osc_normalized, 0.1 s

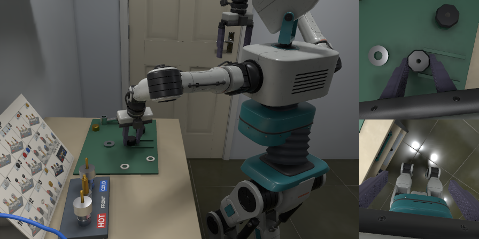R 302 40 361, 0 0 -100, 0 -100 0, 128. L 334 489 27, 35 -4 -94, -10 -99 0, 42. Base. Camera -692 910 685, 76 -48 -45, -51 -86 6

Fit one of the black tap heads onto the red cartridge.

[0.000, 0.000, 0.000, 0.000, 0.000, 0.000, -1.00, -0.002, 0.002, 0.030, -0.002, 0.001, 0.005, 0.42, 0.000, 0.000, 0.000]
